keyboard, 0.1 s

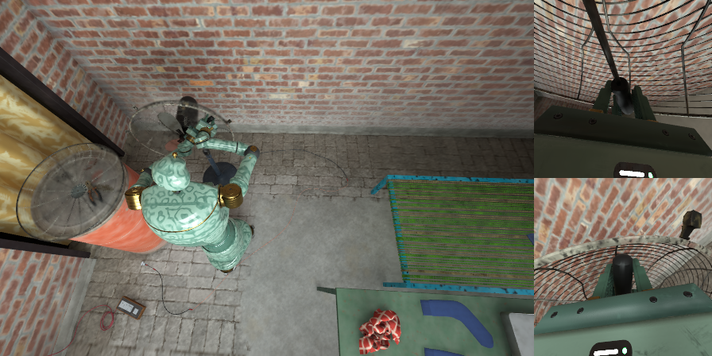R -398 1157 922, 7 23 97, 76 62 -20, 31. L -441 1187 913, 54 -16 82, -31 -95 2, 35. Base. Camera 2359, -4 91 40, 100 4 0

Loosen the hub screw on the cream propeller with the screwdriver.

R> q1 l3 x6 L> x9
